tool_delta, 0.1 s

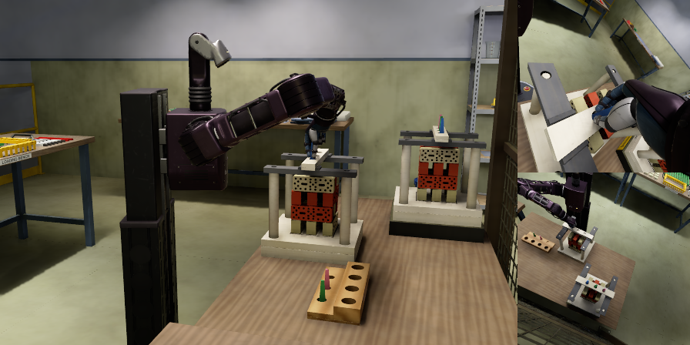R 161 277 1550, 0 100 0, -26 1 96, 4, tips 13 31 104, 20 48 105, 5 47 104, -8 35 52, -17 34 47. Base. Camera 586, 0 21 98, 100 0 0

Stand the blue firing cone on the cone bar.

R500500500500500500515t500492500i500508500m500509500r500500501l500500501 B500500500
